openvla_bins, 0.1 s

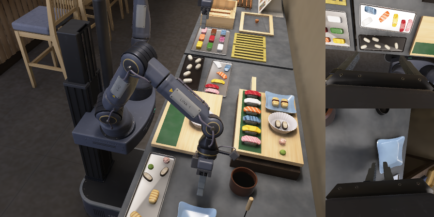R 126 272 964, -14 97 18, -19 15 -97, 18. L 212 -437 1447, -2 76 65, -25 63 -74, 110. Base. Camera 1753, 2 -76 -65

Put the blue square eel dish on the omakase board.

127 133 129 128 128 128 42 128 128 128 128 128 128 255 128 128 128
